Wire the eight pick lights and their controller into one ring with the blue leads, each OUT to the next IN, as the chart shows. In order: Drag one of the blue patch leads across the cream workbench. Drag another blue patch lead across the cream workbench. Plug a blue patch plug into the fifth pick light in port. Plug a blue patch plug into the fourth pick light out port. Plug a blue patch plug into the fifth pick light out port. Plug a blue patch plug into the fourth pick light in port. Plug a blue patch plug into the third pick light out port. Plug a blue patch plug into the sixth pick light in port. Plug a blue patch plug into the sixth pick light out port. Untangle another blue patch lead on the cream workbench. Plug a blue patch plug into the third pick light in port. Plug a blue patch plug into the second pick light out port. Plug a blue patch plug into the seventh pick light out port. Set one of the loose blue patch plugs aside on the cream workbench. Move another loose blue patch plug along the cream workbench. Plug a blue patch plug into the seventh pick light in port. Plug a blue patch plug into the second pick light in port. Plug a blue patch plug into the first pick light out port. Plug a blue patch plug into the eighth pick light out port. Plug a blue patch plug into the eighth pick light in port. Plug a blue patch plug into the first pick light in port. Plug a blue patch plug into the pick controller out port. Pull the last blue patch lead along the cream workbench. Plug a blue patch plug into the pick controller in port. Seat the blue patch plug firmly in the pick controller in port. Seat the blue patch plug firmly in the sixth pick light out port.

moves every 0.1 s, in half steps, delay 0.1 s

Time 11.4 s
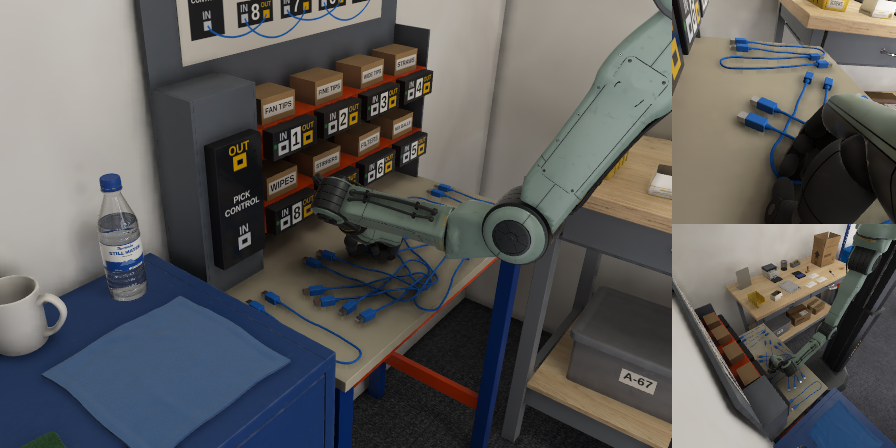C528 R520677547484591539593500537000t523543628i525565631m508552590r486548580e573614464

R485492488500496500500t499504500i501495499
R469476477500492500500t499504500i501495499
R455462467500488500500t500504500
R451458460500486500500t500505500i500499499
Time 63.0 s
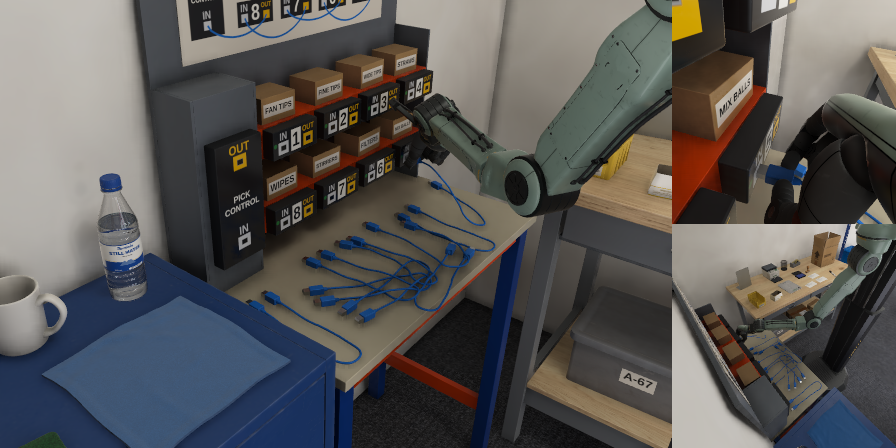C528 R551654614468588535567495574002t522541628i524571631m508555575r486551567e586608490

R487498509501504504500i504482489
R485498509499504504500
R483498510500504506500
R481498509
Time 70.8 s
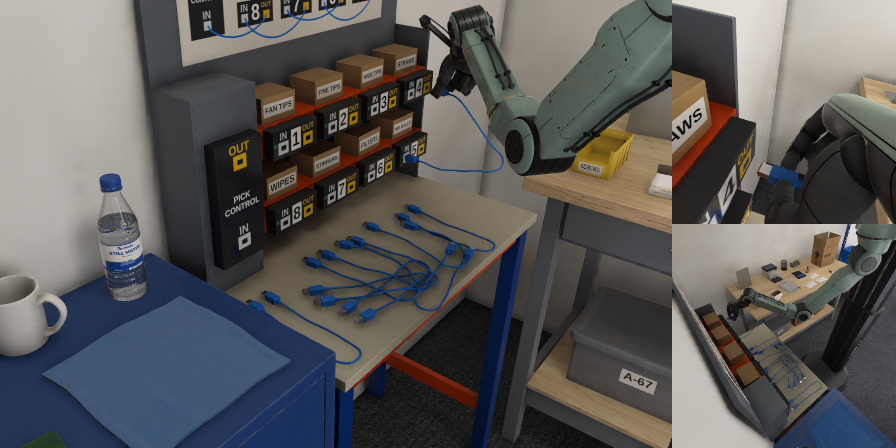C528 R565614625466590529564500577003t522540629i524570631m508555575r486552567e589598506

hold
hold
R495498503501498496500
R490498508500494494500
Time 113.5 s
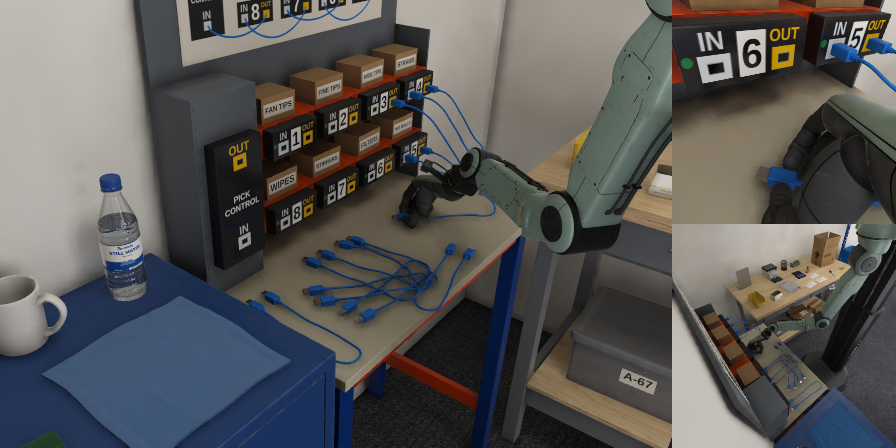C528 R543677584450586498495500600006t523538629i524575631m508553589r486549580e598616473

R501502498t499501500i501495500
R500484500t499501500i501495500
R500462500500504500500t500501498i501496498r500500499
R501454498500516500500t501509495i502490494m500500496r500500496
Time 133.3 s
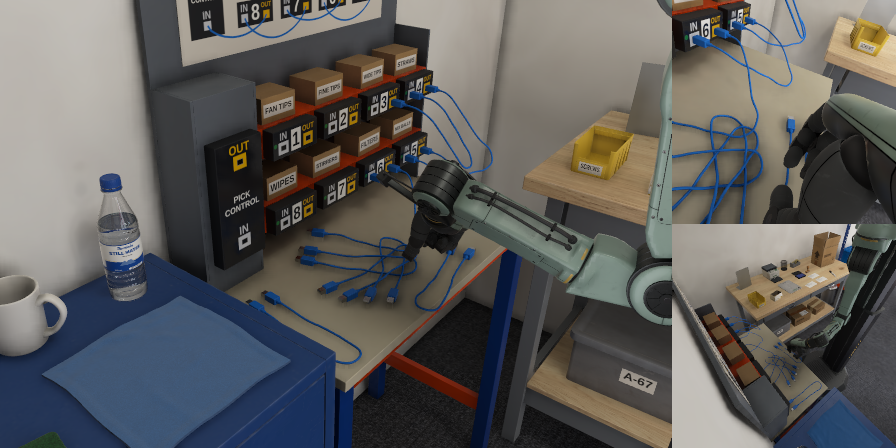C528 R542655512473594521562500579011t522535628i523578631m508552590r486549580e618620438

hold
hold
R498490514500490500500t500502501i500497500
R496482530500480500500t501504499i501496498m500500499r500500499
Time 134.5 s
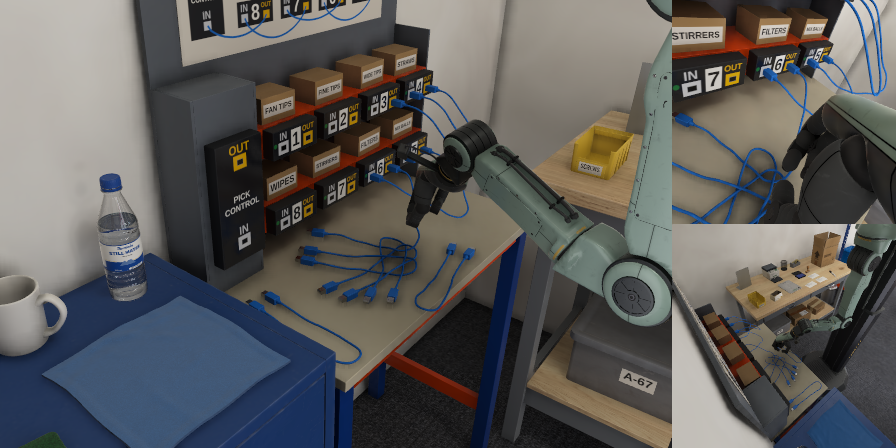C528 R539648534468595503510500599006t522538628i524574630m508552589r486548580e610621438

R492500554500462500500m500500501
R492500554500464500500
R492500554502464501500
R494500554502464501500
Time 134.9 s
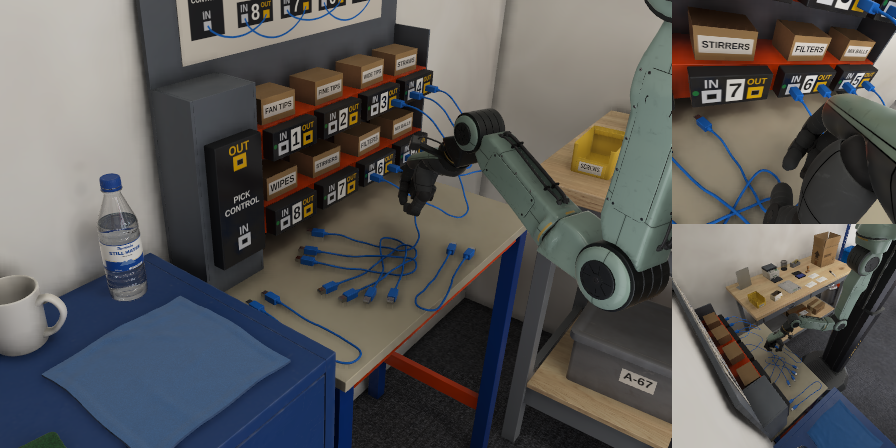C528 R538649546469595494481500598007t522537629i524575631m508552590r486548580e604621448

R494504552500464500500
R493516550501464498500
R495550536502474499500
R496580522502486501500
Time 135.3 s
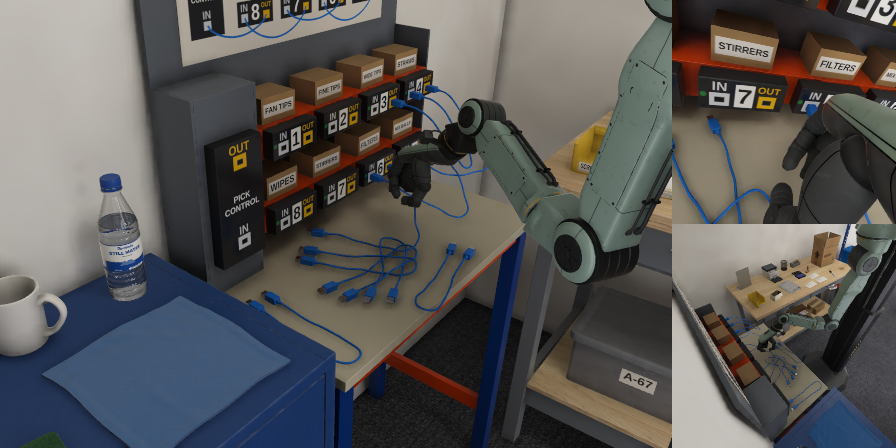C528 R537654556472595486457500590007t522537629i524575631m508552590r486548580e600620460

R498580508500494500500
R500562500
R501534498
R501512498502502501500
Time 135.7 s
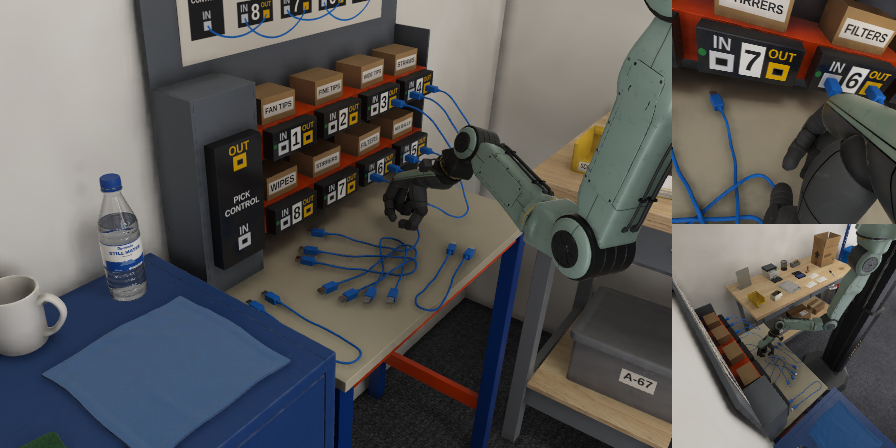C528 R537667557473595485454501589007t522537629i524575631m508552590r486548580e600620461

hold
hold
R484512506500504500500
R468526510501506498500
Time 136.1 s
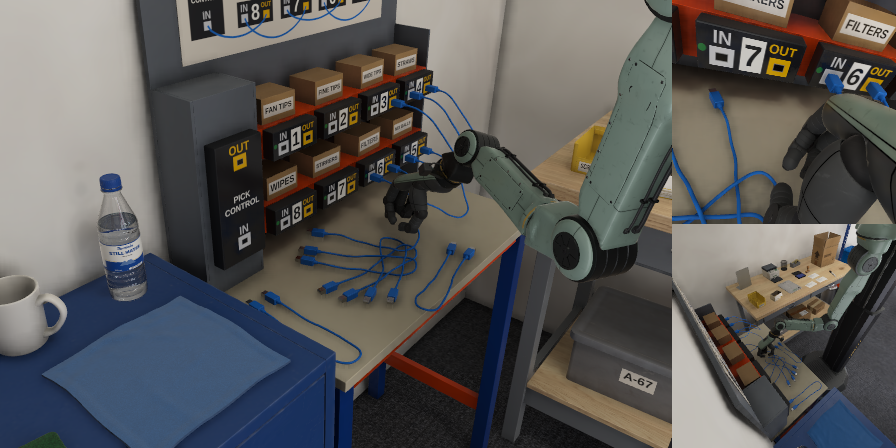C528 R535669558472595486456500590007t522537629i524575631m508552590r486548580e599620461

R466534510501506498500
R475536508502506499500
R488532505502504499500
R498526501
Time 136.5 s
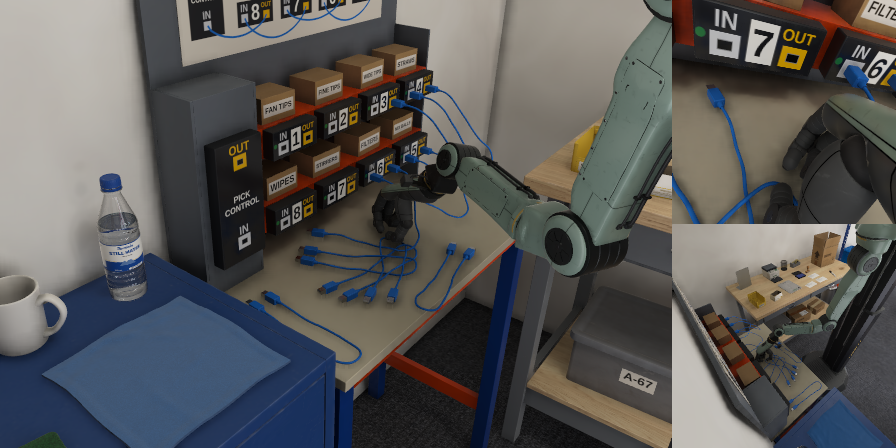C528 R530676560473596488459500591007t522537629i524575631m508552590r486548580e597619463

R501514498
R501506498
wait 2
Rt499503500i500497500
Rt500504500i501495500
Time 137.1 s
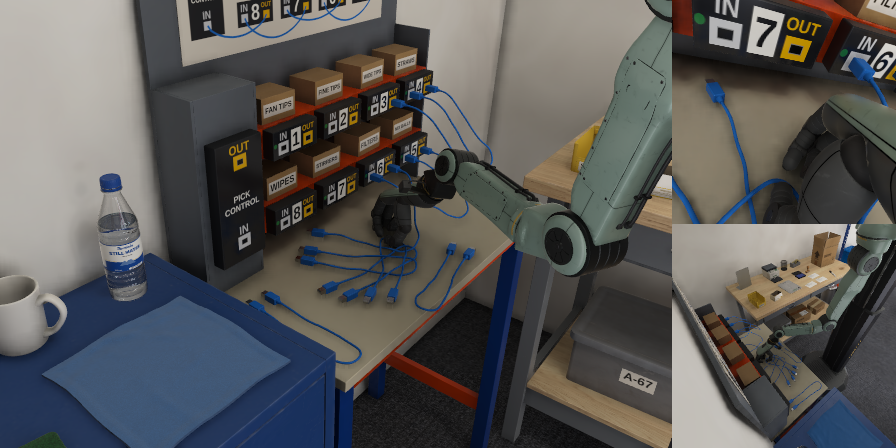C528 R530677560473596488459500591006t523538628i524574630m508552590r486548580e597619463

hold
Rt500503501i501496501
Ri500496501
Ri500496501
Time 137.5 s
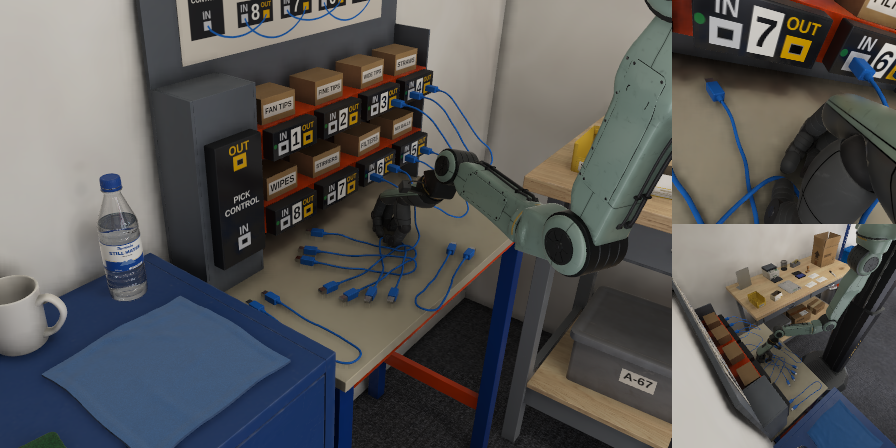C528 R530677560473596488459500591000t523542628i525569631m508552590r486548580e597619463

Rt499503500i500495500
Rt499503501i500495500
Rt500504500i501495499
Rt500504500i501495499
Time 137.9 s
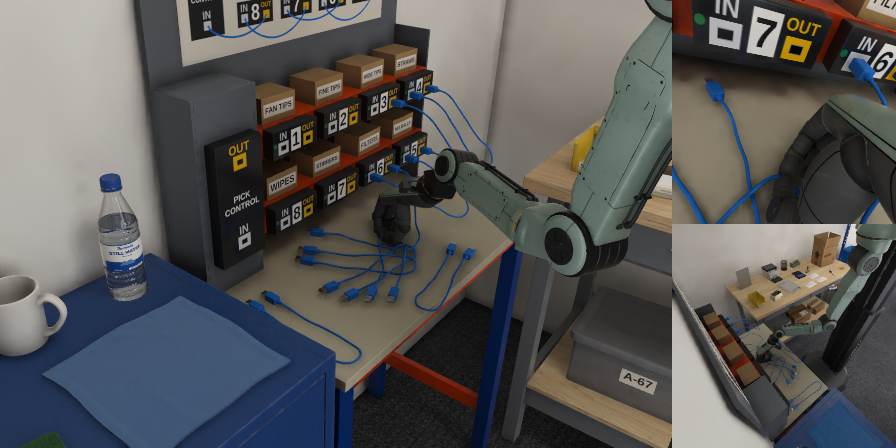C528 R530677560473596489459500591000t523545629i525564631m508552590r486548580e597619463

Ri501495498
Rt500502499i501497498r500500499
Rt501510495i502490494m500500497r500500497
Rt502516491i503484489m500499496r500500496
Rt502518490i503482488
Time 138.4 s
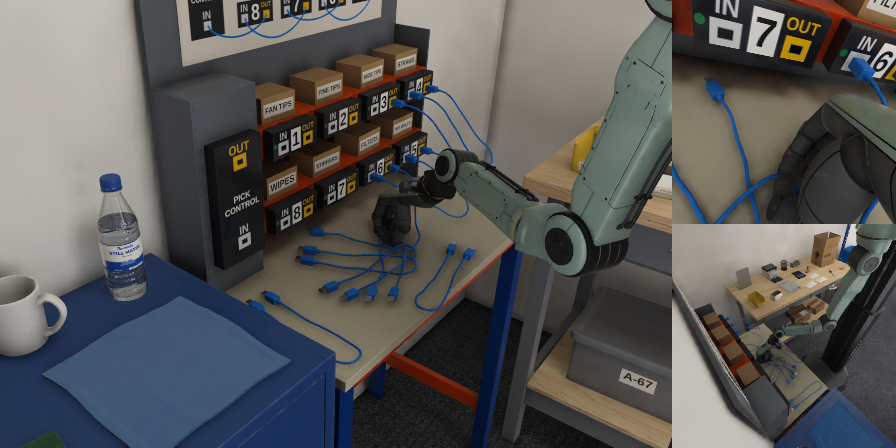C528 R530678560473596488459500591000t523546628i527562630m508552588r486548578e597619463

Rt501517491m500500496r500500496
Rt502517491i503484489m500500496
Rm500500496r500500497
Rm500500496r500501497
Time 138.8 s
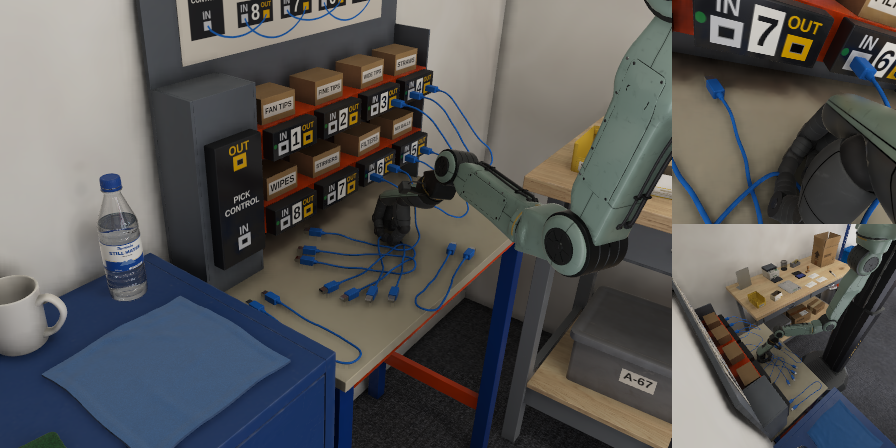C528 R530678560473596488459500591000t523548627i526560629m508552583r486548574e597619463

Rm500500496r500501497
R506492500m500500496r500501497
R512472501498500501500m500501497r500501497
R518452503t502516492i503484490m500501498r500501497
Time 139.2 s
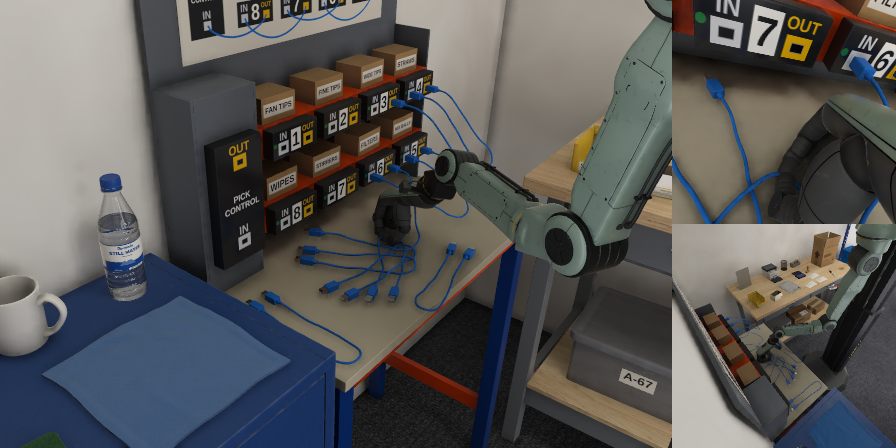C528 R531676560473596488459500591000t523548627i526561630m508552578r486550570e598619462

R524442502499498502500t502513494i503487492m500501498
R531440502499496504500t502515492i503485490m500501498r500502498
R534442503497496503500t502517490i504483488
R539444502498496501500t502518490
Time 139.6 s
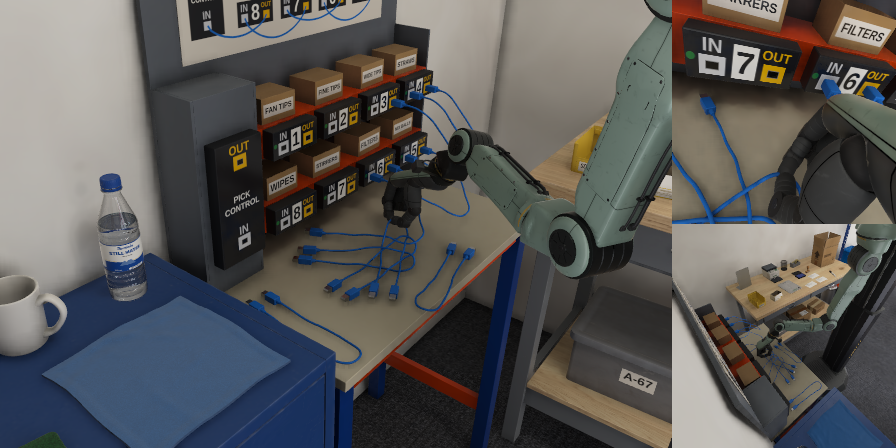C528 R536664560471595487458499591000t523548627i525561630m508553576r486551567e599619462

R541442502498494501500
R541444501497492503500
R544444499497492503500
R546446498498492501500
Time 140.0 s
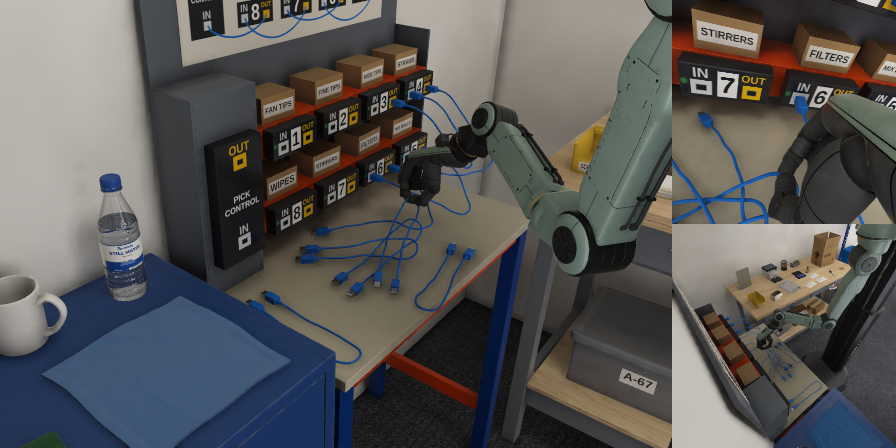C528 R545651560470594485454500589000t523549627i525561630m508554575r486552567e601619463

R547446496498490501500
R549448494498490501500
R550450492497490503500
R548450492497490503500
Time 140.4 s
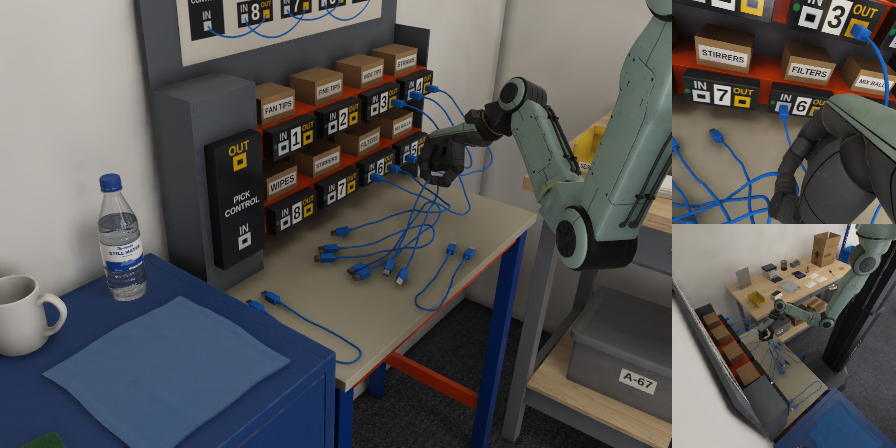C528 R556640559469593482449499586000t523549627i525561630m508554575r486552567e603619466

R546448491498490501500
R544448491496490501500
R540450490495490503500
R536454489495490503500
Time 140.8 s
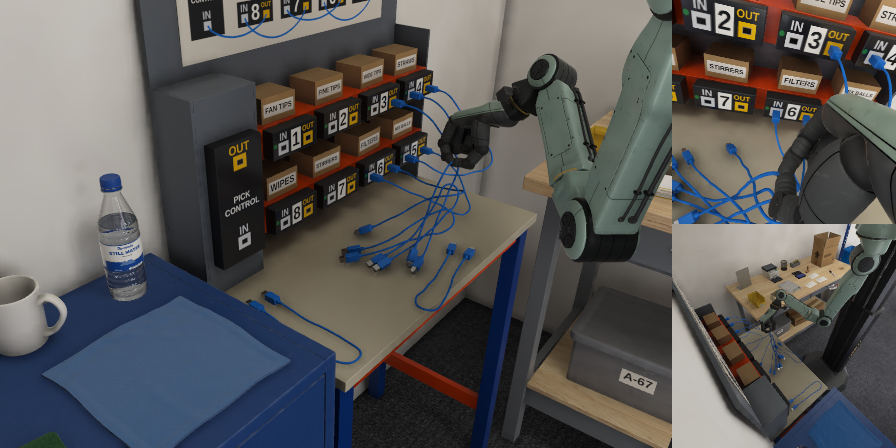C528 R565628556468592479443500582000t523549627i525561630m508554575r486552567e606617471

R532458490497492503500
R521468491498494501500
R509486496
hold
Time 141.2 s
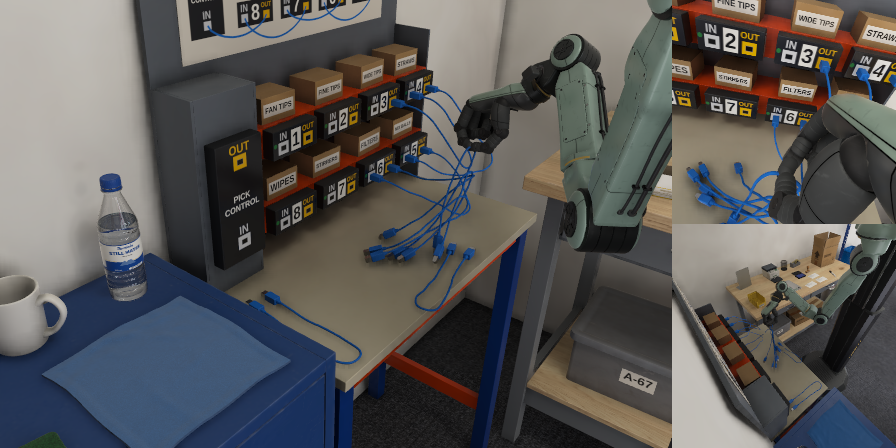C528 R571620554468592476439500579000t523549627i525561630m508554575r486552567e608616475

hold
hold
hold
R480496489
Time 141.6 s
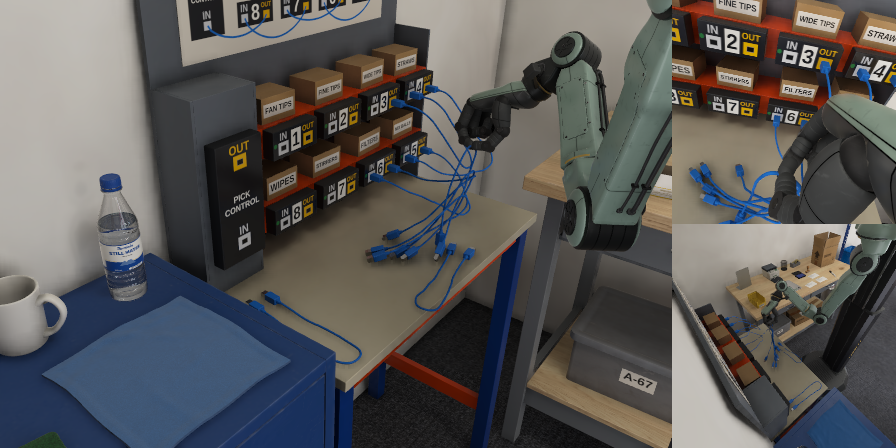C528 R571621554468591475439500579000t523549627i525561630m508554575r486552567e608616475

R459490477500502500500
R448488470500504500500
R446490469500504500500
R446490469499504502500
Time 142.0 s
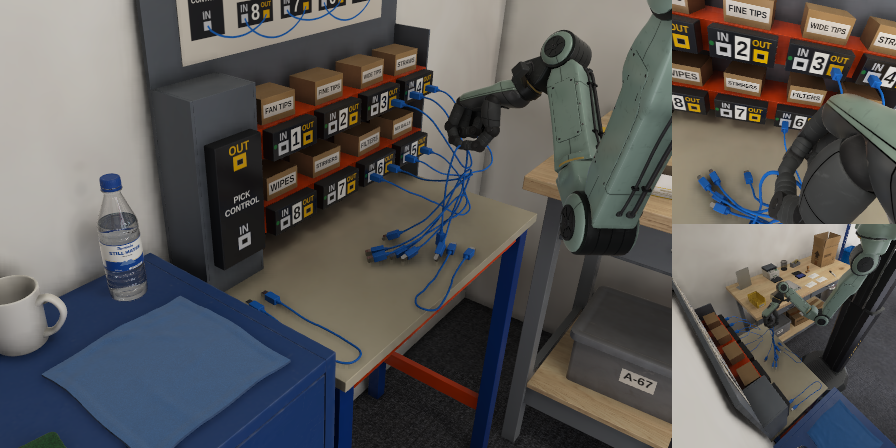C528 R562619549468592476440500580000t523549627i525561630m508554575r486552567e605618471

R446488469499504502500
R446488469
R449488468500502500500
R450486468500504500500
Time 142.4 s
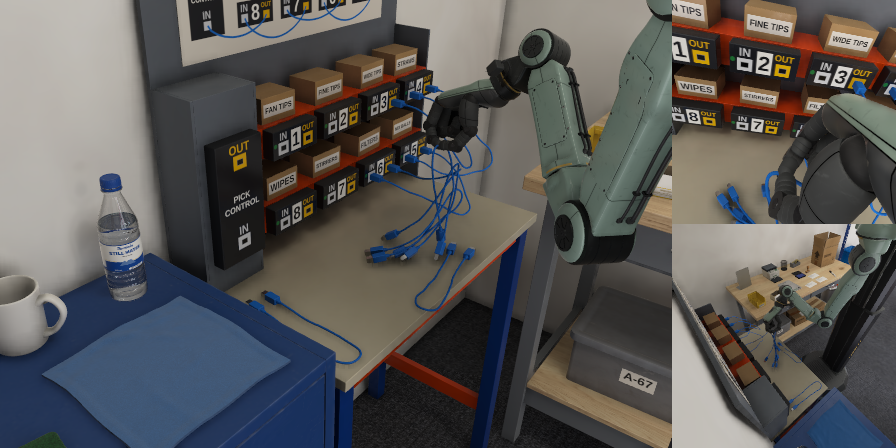C528 R550616542467591476442500582000t523549627i525561630m508554575r486552567e601618467

R452482469499504502500
R456482472499504502500
R460480473
R462478471500504500500
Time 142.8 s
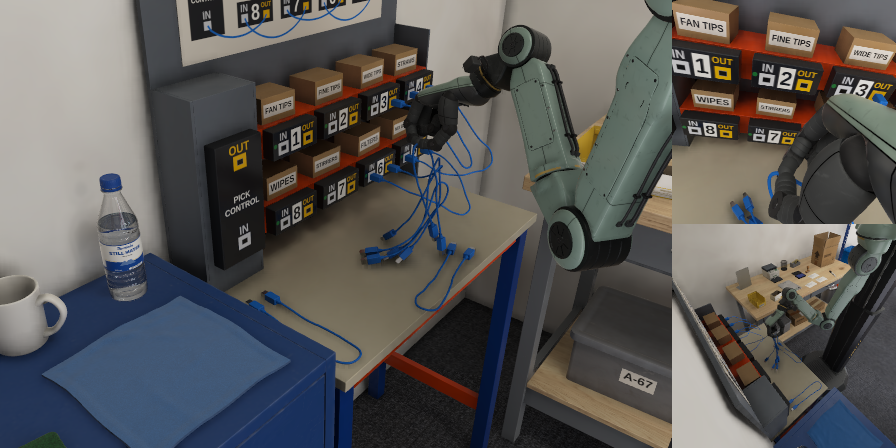C528 R540612536466591478445500583000t523549627i525561630m508554575r486552567e599619465

R464478472
R466478472499502502500
R467476475499502502500
R469476475500502500500
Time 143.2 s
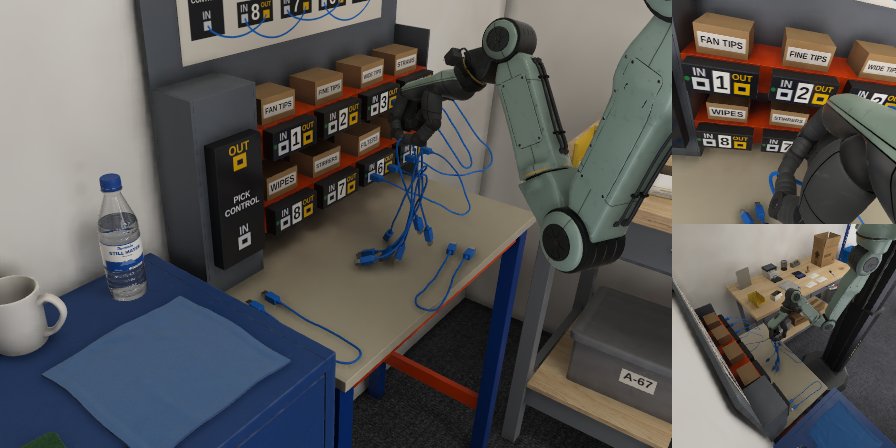C528 R532608530465591478447500585000t523549627i525561630m508554575r486552567e596618465

R469476475500504500500
R467476475
R468476473498502499500
R471476476500502500500i504482487
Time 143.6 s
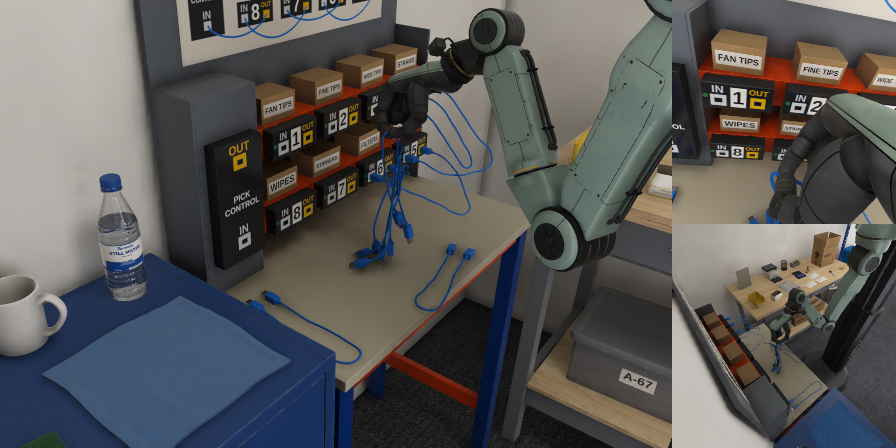C528 R524602524465591479449500586000t523549627i525561630m508554575r486552567e591618466

R475478479500502500500
R485488488
R495496495
hold
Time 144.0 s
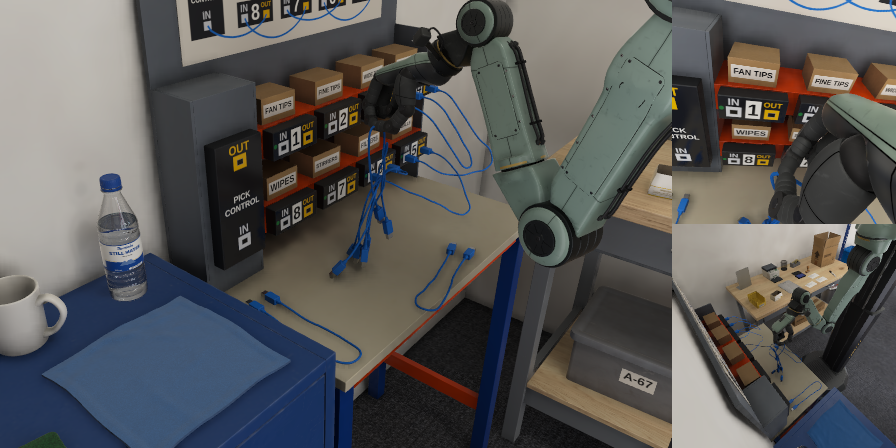C528 R520599521465591480450500587000t523549627i526561630m508554575r486552567e589617467

R502498501
hold
hold
hold
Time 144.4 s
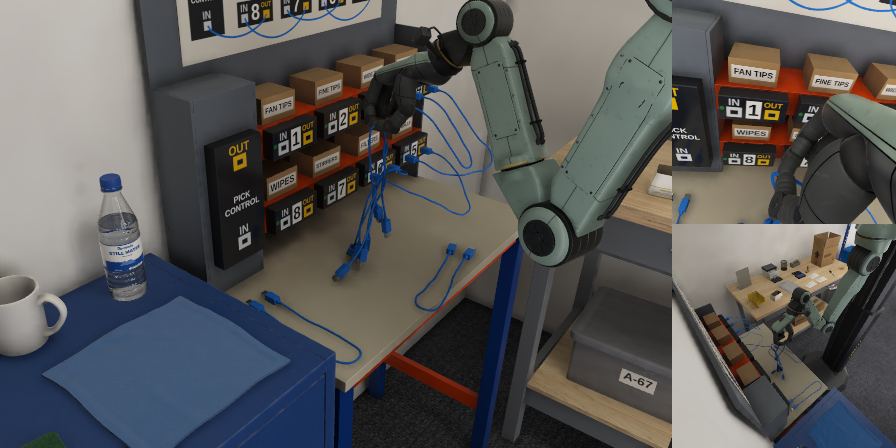C528 R520599521465591479450500587000t523549627i526561630m508554575r486552567e589617467

hold
R489500480
R475500462500498500500
R469502453500496500500
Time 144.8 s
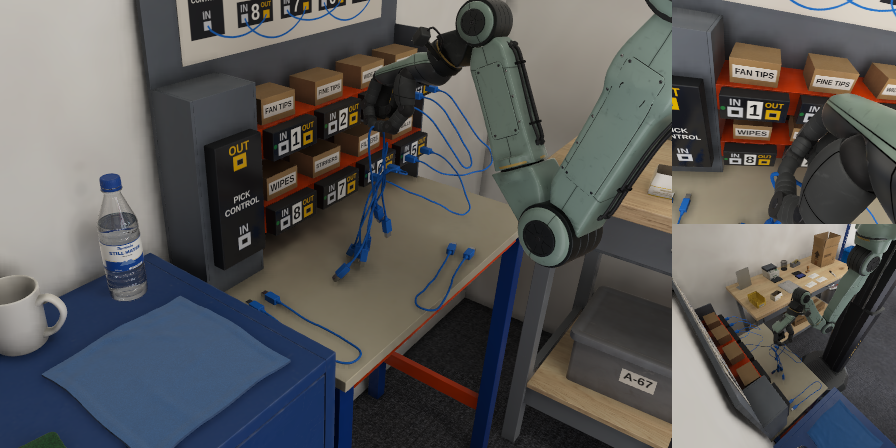C528 R518599518465591479450500586000t523549627i526561630m508554575r486552567e588617465

R468502450500494500500
R469500453
R469498454499496502500
R470500455499494502500
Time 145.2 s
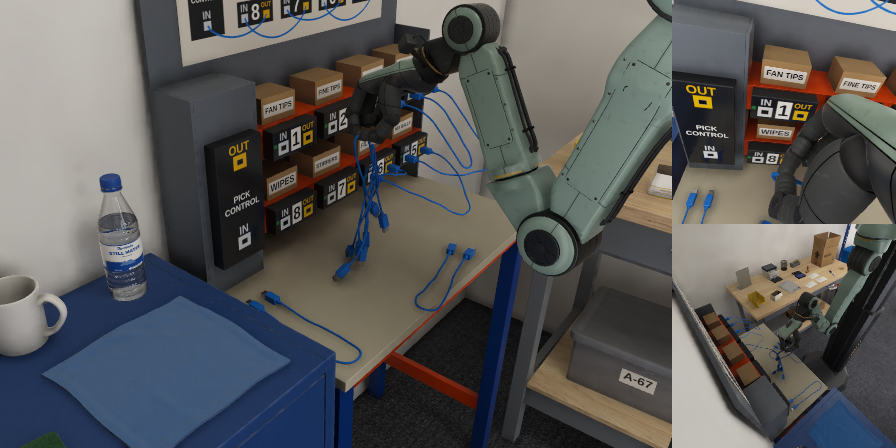C528 R511599508466591478447500585000t523549627i526561630m508554575r486552567e587618461

R472500456500494500500
R472498457500496500500
R471498459500496500500
R473498462499496502500
